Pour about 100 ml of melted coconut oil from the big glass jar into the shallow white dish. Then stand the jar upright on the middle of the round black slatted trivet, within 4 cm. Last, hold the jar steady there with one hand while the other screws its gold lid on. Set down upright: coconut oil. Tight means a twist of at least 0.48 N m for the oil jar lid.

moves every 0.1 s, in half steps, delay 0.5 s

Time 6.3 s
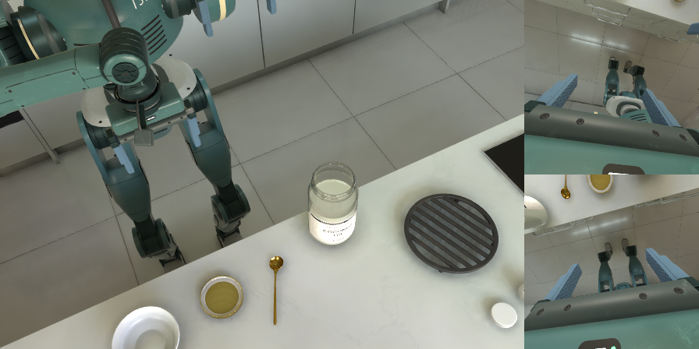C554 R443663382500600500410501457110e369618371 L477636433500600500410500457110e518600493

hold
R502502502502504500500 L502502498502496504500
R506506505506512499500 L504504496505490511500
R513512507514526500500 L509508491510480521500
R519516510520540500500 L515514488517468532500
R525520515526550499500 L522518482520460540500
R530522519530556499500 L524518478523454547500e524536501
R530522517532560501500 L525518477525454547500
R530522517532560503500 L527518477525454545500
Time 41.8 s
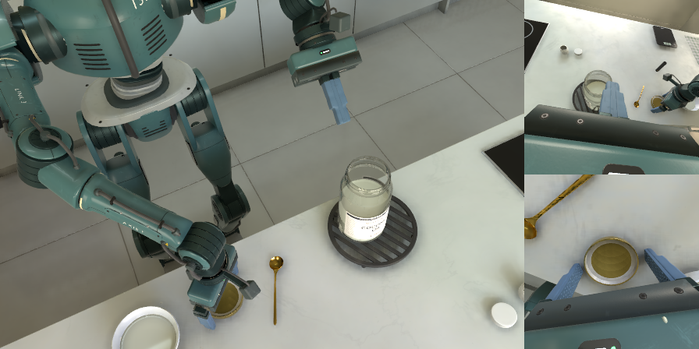C554 R461727343500600500467500406106e396654376 L520656390528557423406501466000e534638500

R500500500500500500495
hold
R500500500498500500495
hold
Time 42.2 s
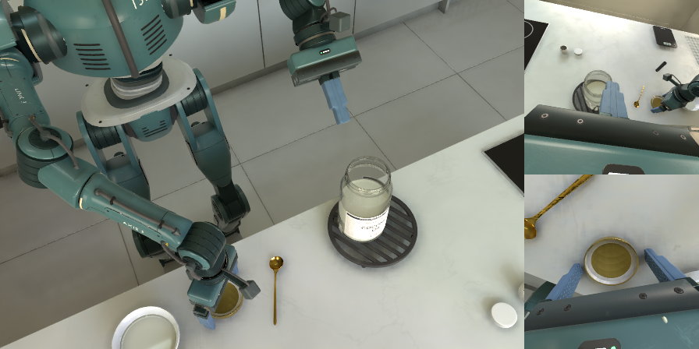C554 R461727343500600500467500406106e396654376 L520656390528557423406501466000e534638500

R500500500500500500495
hold
R500500500500500500495
hold
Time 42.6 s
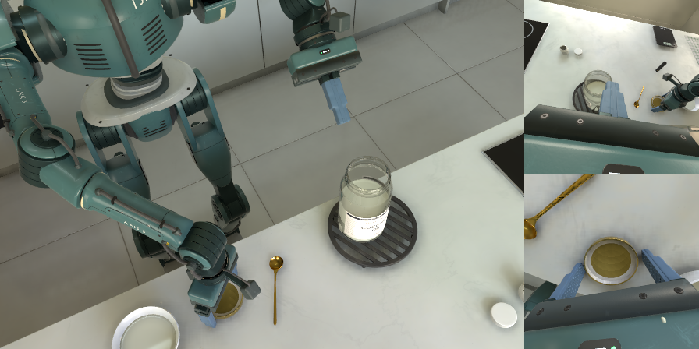C554 R461727343499600500467500406094e396653376 L520656390528557423406501466000e534638500

R500500500500500500495
hold
hold
hold
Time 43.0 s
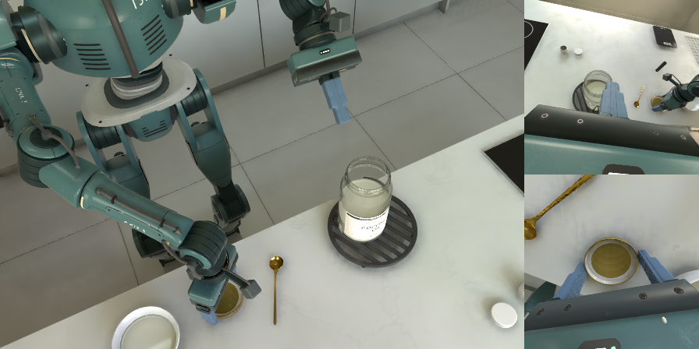C554 R461727343499600500467500406085e396653376 L520656390528557423406501466000e534638500

R500488500 L496500498499502508540
R500476500500500498500 L488500495496502516540
R502464500499498492500 L479502492495504530540
R504456500498496484500 L471502489494506542540
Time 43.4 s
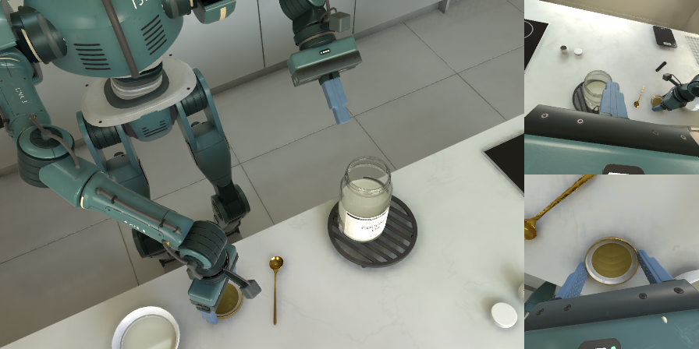C554 R461727343499600500467499406085e396653376 L520656390528557423406501466000e534638500

R508458503497496470500 L465500486491508549540
R510464505495494457500 L463500486488510553540
R509464507493490451500e405480466 L461498486490510555540
R511458511492490447500e400488473 L461498486490510557540
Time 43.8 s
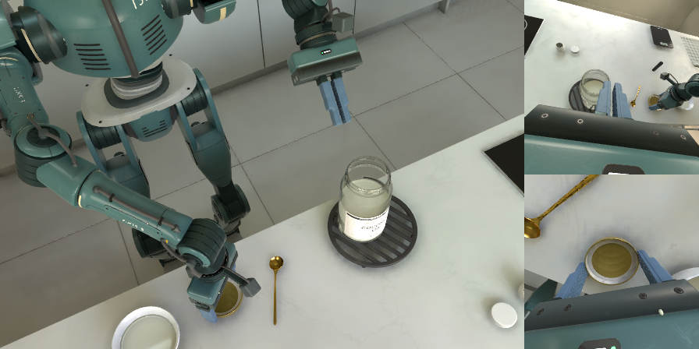C554 R461724343501600500467500405085e393650374 L518656389522558422406492467015e534639500

R510444519492490443500e404490480 L456496481490510555540
R507426525494490443500 L448496478490508555540
R505408529494488443500 L437494473490508555500
R503398532492488443500 L425494468490510557500
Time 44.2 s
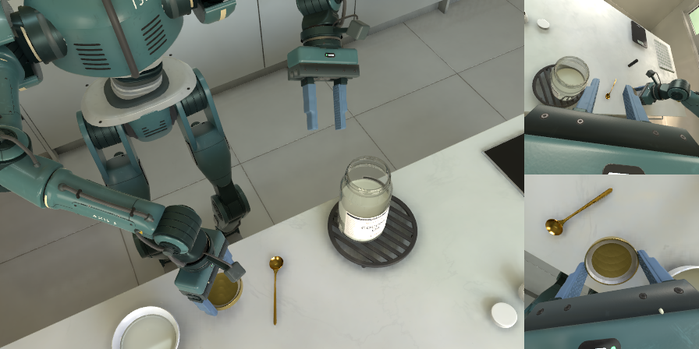C554 R463715344526597496472503404085e376644367 L510656386495556417414455475051e534641502

R502394534492490443500e425502504 L419494465488510557500
R502392536492490443500e435502507 L417492465488510555500
R500392536492490445500 L421492467490510551500
R496392534492490445500 L431494468491508545500
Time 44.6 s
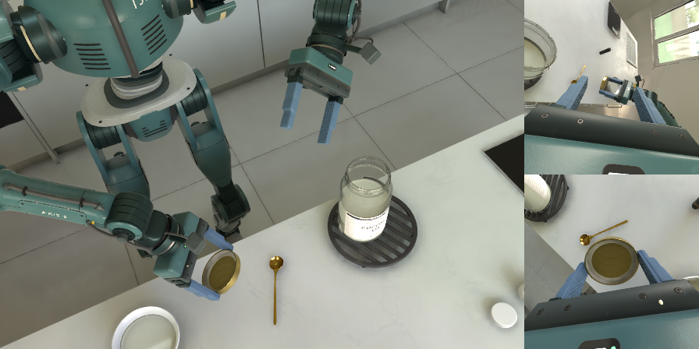C554 R464701348563577493481507402085e354643364 L500655382468541415440422485087e535644500

R497400532492490447500 L450496477492504533500
R497412530493490453500 L471496487496502522500
R497434524496494465500 L486496497499502512500
R497458514496496477500 L496500500
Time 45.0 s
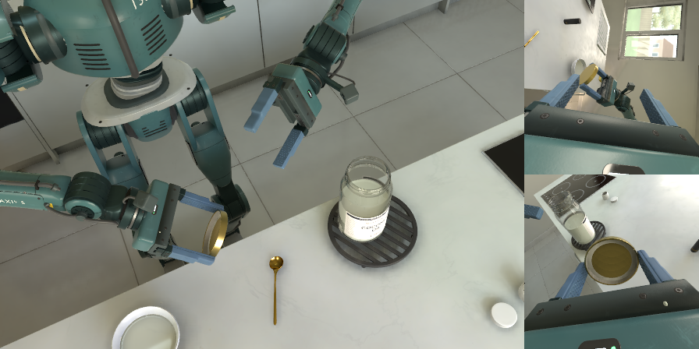C554 R465677356590543495492506400085e339644365 L483654374448516416477403495104e535651490

R498482504
hold
R502500500 L500500500
hold
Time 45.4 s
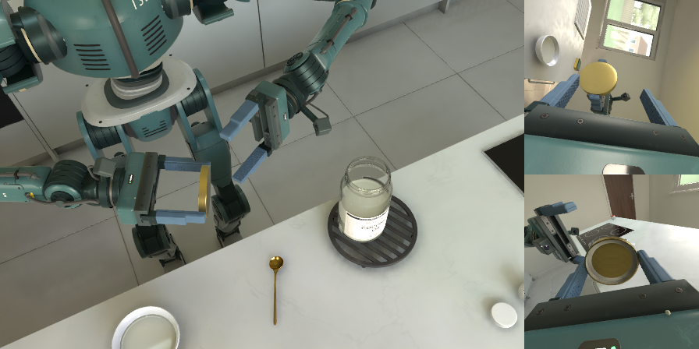C554 R464656362600507500500501400085e333652366 L473653370444501417500400500104e534659484

L498500500500500500497
L494500497
L489498491
L478498484498500498500
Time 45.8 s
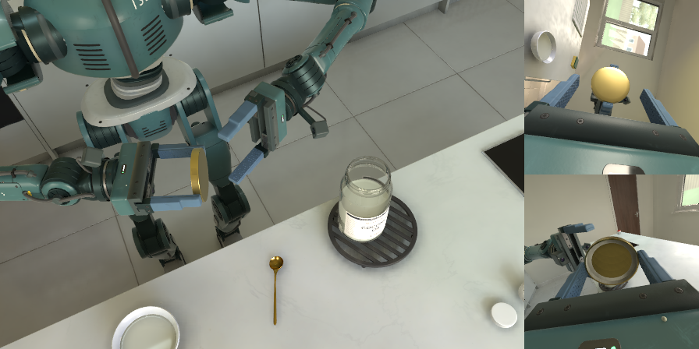C554 R463653363600500502502500400085e333651366 L473653370444500417500400500104e534659484

L468498476
L465500472
L467500470
L473500473
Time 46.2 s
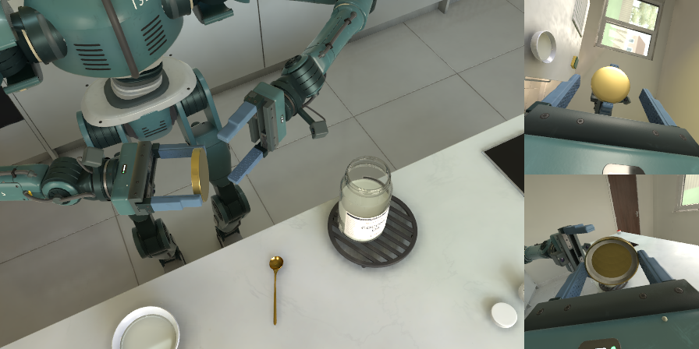C554 R463653363600500502502500400085e333651366 L472653369444500417500400500101e534658482

L480500478
L488500485
L495500491
hold
